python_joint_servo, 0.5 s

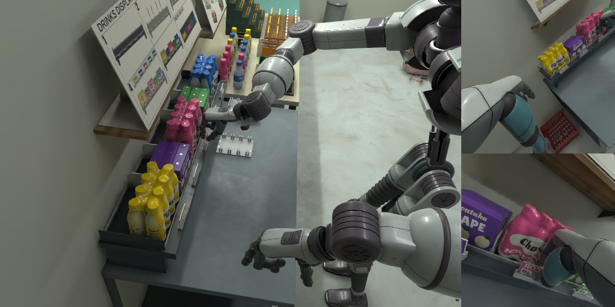R joints 84 29 -95 100 12 -77 99, 774 -5 176, 32 0 -95, 93 -19 32, 0, tips 22 47 153, 25 69 155, 9 56 79. L joints 116 106 -102 110 91 -54 -7, 487 648 357, 0 1 -100, -99 17 0, 85, tips 21 14 152, 22 -130 152, 9 -54 93. Torso joints 534. Base. Camera 562 1095 1089, 8 -74 -67, -99 -15 5
right.servo_j([1.460, 0.498, -1.659, 1.737, 0.212, -1.339, 1.728])
right.gripper.move(0.000)
right.move_thumb(0.022, 0.047, 0.153)
right.move_index(0.025, 0.069, 0.155)
right.move_middle(0.009, 0.056, 0.079)
left.servo_j([2.017, 1.857, -1.772, 1.919, 1.582, -0.936, -0.131])
left.gripper.move(0.085)
left.move_thumb(0.021, 0.014, 0.152)
left.move_index(0.022, -0.130, 0.152)
left.move_middle(0.009, -0.054, 0.093)
torso.move(0.534)
base.move(0.000, 0.000, 0.000)

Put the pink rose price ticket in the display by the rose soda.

right.servo_j([1.459, 0.498, -1.659, 1.736, 0.211, -1.338, 1.729])
right.gripper.move(0.005)
right.move_thumb(0.021, 0.041, 0.153)
right.move_index(0.024, 0.075, 0.155)
right.move_middle(0.009, 0.054, 0.086)
left.move_thumb(0.022, 0.014, 0.152)
left.move_middle(0.009, -0.055, 0.092)
